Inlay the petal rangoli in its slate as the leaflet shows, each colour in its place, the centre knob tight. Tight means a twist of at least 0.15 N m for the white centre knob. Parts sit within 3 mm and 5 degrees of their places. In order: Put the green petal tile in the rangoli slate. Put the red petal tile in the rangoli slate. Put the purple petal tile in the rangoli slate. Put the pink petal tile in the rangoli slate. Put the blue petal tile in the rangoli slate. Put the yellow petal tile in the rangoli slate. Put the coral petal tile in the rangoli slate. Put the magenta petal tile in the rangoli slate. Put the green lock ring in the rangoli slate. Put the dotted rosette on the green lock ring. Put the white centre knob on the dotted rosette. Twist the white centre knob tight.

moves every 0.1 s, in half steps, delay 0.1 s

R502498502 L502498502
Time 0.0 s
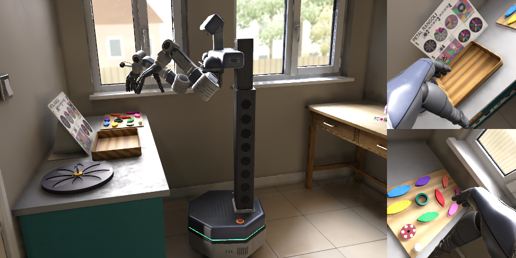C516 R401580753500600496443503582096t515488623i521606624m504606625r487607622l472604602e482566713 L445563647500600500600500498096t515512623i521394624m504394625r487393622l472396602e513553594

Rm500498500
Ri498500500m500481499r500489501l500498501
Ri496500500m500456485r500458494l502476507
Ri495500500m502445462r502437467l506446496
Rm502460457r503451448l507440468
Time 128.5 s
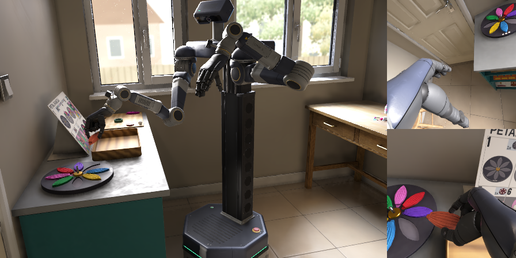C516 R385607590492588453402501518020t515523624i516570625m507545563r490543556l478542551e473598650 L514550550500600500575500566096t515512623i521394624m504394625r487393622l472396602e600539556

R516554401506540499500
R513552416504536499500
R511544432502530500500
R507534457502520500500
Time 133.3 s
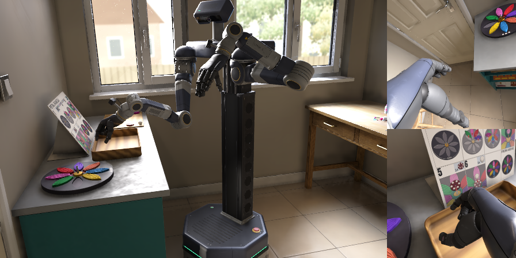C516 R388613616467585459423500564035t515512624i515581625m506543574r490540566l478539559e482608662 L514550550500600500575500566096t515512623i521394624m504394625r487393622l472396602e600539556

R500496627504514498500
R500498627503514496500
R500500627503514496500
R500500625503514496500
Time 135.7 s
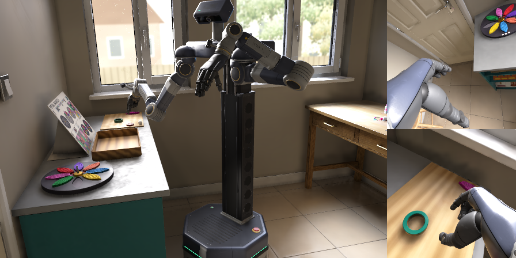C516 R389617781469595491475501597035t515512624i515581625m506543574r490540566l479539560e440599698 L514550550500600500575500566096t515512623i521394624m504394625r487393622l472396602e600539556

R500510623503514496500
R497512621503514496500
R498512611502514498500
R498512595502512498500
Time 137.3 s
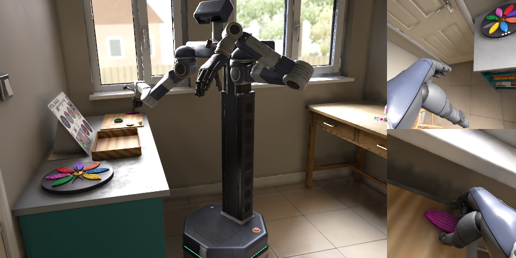C516 R389628820473596498492500600035t515512624i515581625m506543574r490540566l479539560e435587723 L514550550500600500575500566096t515512623i521394624m504394625r487393622l472396602e600539556

R502506500i500488500
R502502500t500511500i500493500
Rt500499500i500499500
Rt500504499i501493499r500500499l500500499
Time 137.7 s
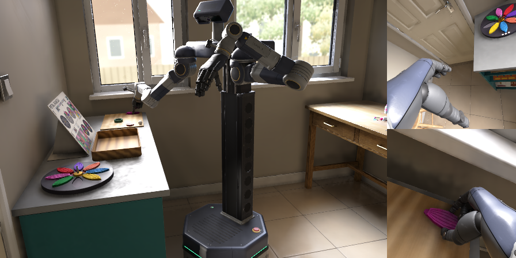C516 R389629820473596498492500600021t515522625i515572626m506543574r490540566l479539560e435587723 L514550550500600500575500566096t515512623i521394624m504394625r487393622l472396602e600539556

Rt501510497i502487497m500500497r500500497l500500497
Rt501515497i502484496l501500497
Rt501514497m500500497r500500497
Rt501516496i501484496m500500497r500500497l501501498
R502500498m500500497l501500498
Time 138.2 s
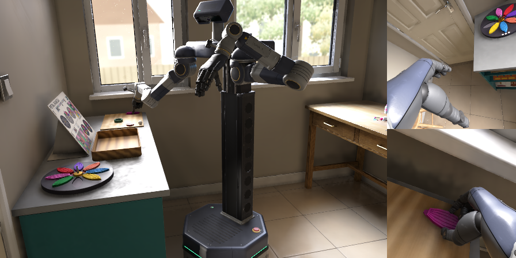C516 R389629820473596498492500600019t515522624i516570625m506543570r490540562l479539556e435587723 L514550550500600500575500566096t515512623i521394624m504394625r487393622l472396602e600539556

Rm500500497r500500497l500500498
Rm500500497r500500497l500500498
hold
Rt501515497m500500497r500501498l500501498
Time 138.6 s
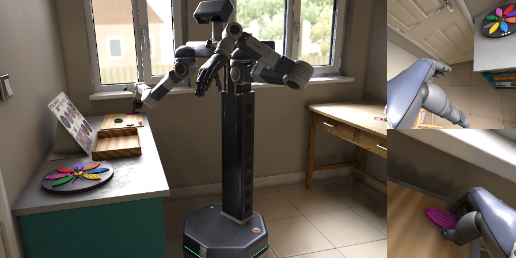C516 R389629820473596498492500600019t515523624i515570625m506543566r490540559l479540554e435587723 L514550550500600500575500566096t515512623i521394624m504394625r487393622l472396602e600539556

R502492500
R502480498500498500500
R498466484500486500500m500501499r499501499l500501499
R493460463500470500500
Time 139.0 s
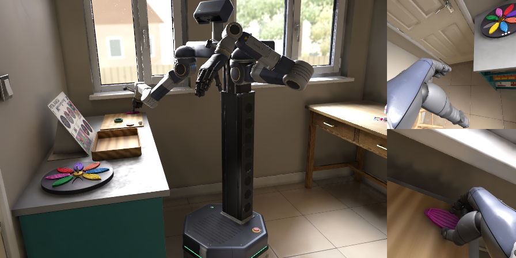C516 R389627819473596497490500599019t515522624i514569625m506543564r490541558l479540552e435587722 L514550550500600500575500566096t515512623i521394624m504394625r487393622l472396602e600539556

R491466443500454500500
R487474431498442500500m500501499r500501499l500501499e499508480
R484482425498438500500e500506486
R482488424500436500500e503508490
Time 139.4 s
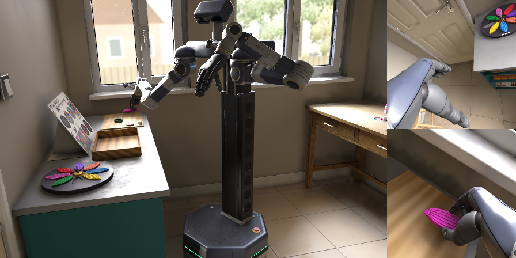C516 R386620806476596488455500589020t515522624i514569625m506545563r490542556l478542551e435589718 L514550550500600500575500566096t515512623i521394624m504394625r487393622l472396602e600539556

R482490424500436500500
R482492424498436500500
R484496421498436500500
R484498421498436500500
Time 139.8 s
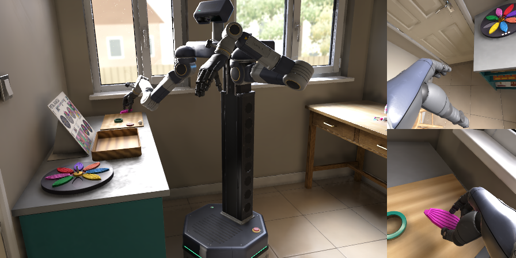C516 R382618788485596478419500559020t515522624i514569625m506545562r490542556l478542551e436591717 L514550550500600500575500566096t515512623i521394624m504394625r487393622l472396602e600539556

R482500422498436500500
R482500422496436501500
R482502422496436501500
R482504422498436500500
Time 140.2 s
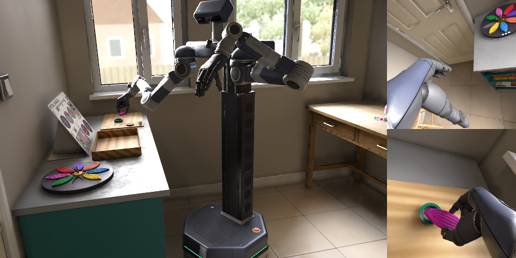C516 R378618771497596473401500514020t515522624i514569625m506545562r490542556l478542551e435590717 L514550550500600500575500566096t515512623i521394624m504394625r487393622l472396602e600539556

R482504420498436500500
R482506420498436500500
R484510423498440500500
R487510433500448500500
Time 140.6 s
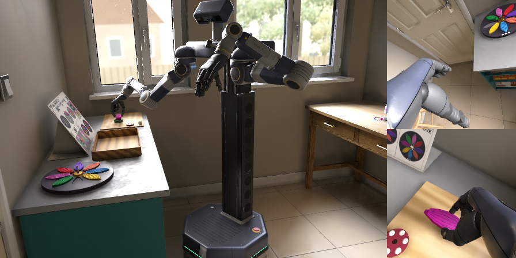C516 R374620753510596474406501466020t515522624i514569625m506545562r490542556l478542551e433587718 L514550550500600500575500566096t515512623i521394624m504394625r487393622l472396602e600539556

R489512449500460500500
R494514467498474500500t500516496r500501500
R498510482498486500500
hold
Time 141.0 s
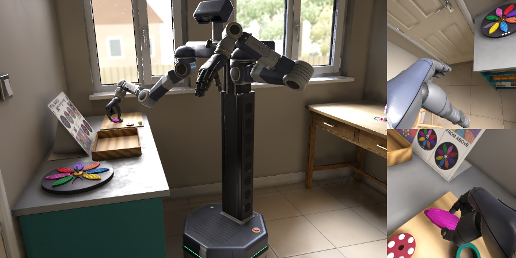C516 R372623743517596477418501442020t515522624i514569625m506545562r490542556l478542551e432586717 L514550550500600500575500566096t515512623i521394624m504394625r487393622l472396602e600539556

hold
hold
R501510504498502500500
R499522504496502499500
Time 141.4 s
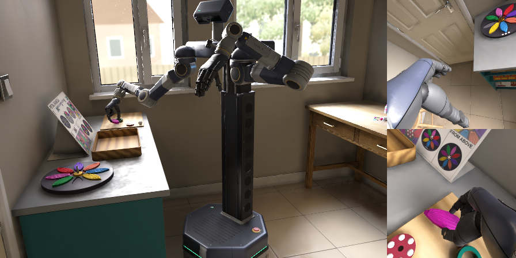C516 R372624743517596477419500442020t514522624i514570625m506545562r490543556l478542551e432586718 L514550550500600500575500566096t515512623i521394624m504394625r487393622l472396602e600539556

R501522504
R502514504
R502510502
R502506500t501512498i502488498
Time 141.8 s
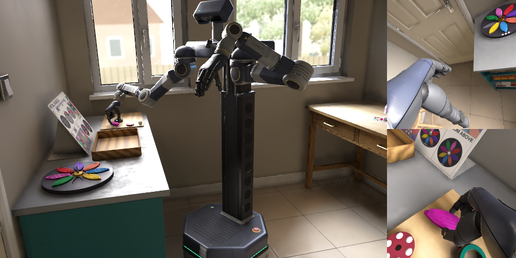C516 R371628744517595475418500442020t514522624i514570625m506545562r490543556l478542551e433586719 L514550550500600500575500566096t515512623i521394624m504394625r487393622l472396602e600539556

Rt500504499i501496499
R502500500500502500500t500499500i500501500
Rt500498500i500502500
Rt500497500i500503500
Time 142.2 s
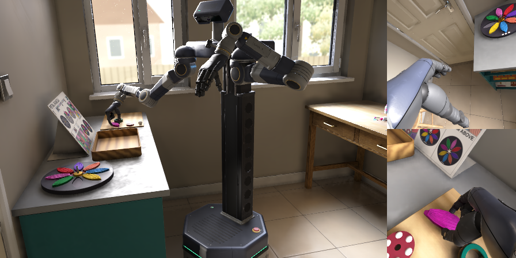C516 R371629744517595475418500443022t514521624i515571625m506545562r490543556l478542551e433586719 L514550550500600500575500566096t515512623i521394624m504394625r487393622l472396602e600539556

Rt500496500i500504500
Rt501494500i500506500m500499505r500499502l500498504
Rt501496500m500498507r500498506l500499503
Rm500499509r500498506l501498506
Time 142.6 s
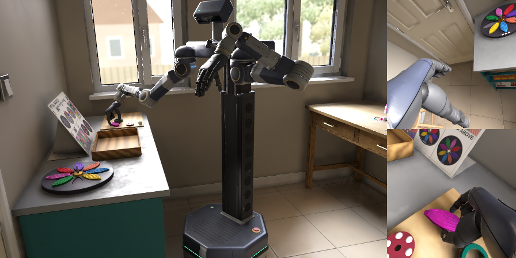C516 R371629744517595475418500443030t515516624i515577625m506544565r490542558l478541553e433586719 L514550550500600500575500566096t515512623i521394624m504394625r487393622l472396602e600539556

Rm500500506r500500502l500500503
R502488500m500500504r500500502l500500503
R502474500m500500502r500500502l500500502
R500462502498510500500t500498500i500503500e492494487
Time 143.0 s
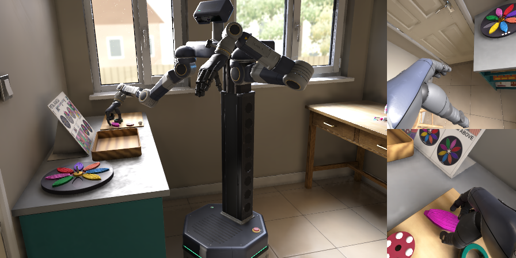C516 R371628744517595475418500443031t515515624i515578625m506543573r490541562l478540557e432586718 L514550550500600500575500566096t515512623i521394624m504394625r487393622l472396602e600539556

R502456502496528499500r500500502e495504474
R504460503496546497500t500498500m500500501r500500502l501500501e503518461
R504474503496558497500e510528454
R504484503494562499500l500499501e513530448
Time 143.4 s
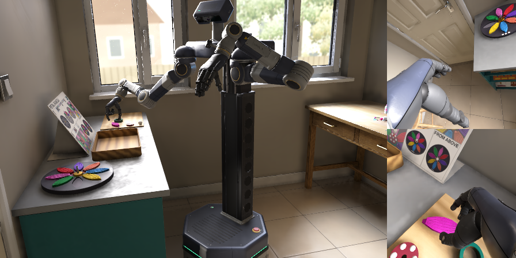C516 R371619744511594469406500466034t515513624i515581625m506543574r490541565l479540559e433589711 L514550550500600500575500566096t515512623i521394624m504394625r487393622l472396602e600539556

R504488501492564499500l500499501
R506492501492564499500
R506494501492564501500
R504496501492564501500
